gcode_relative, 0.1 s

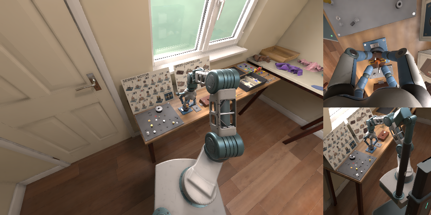R 619 -55 819, 0 0 -100, 85 -53 0, 42, tips 0 -31 157, 30 0 158, 0 30 157, -30 0 157. Base. Head -1 50. Camera 17 162 1496, 64 -1 -77, -1 -100 0

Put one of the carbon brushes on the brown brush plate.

G91 G1 X0.0 Y0.0 Z0.0 A0.0 B0.0 C0.0 S44.6
